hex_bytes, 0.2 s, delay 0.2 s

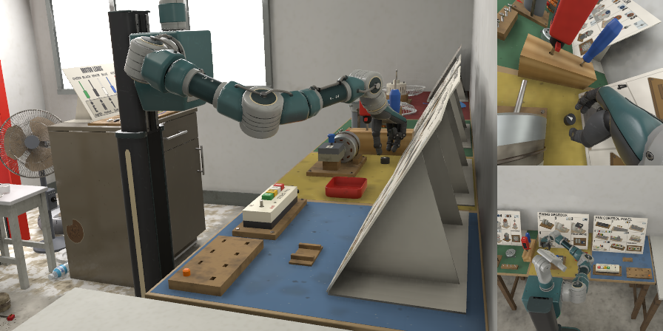R 372 339 1458, 1 100 -1, 78 0 62, 38, tips 15 20 125, 24 73 126, 6 73 125, -10 40 66, -21 39 60. Camera 383, -1 24 97, 100 6 0

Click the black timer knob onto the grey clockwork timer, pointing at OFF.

80C8098238008008009A7800800800800800800800800800800800800800800800
